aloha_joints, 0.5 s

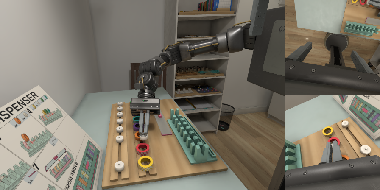R joints 74 32 -88 92 -33 8 -113, 588 -23 79, 15 81 -57, 98 -19 0, 6. L joints 157 25 -117 123 -60 53 -173, 365 174 391, 0 0 -100, 0 -100 0, 110. Torso joints 704. Camera 607 422 389, -4 -93 -37, -100 6 -4
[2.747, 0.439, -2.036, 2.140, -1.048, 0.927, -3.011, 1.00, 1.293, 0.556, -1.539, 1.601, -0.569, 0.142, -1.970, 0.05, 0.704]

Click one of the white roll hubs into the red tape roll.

[2.747, 0.438, -2.036, 2.139, -1.047, 0.928, -3.010, 1.00, 1.283, 0.480, -1.543, 1.542, -0.559, 0.122, -1.970, 0.00, 0.704]
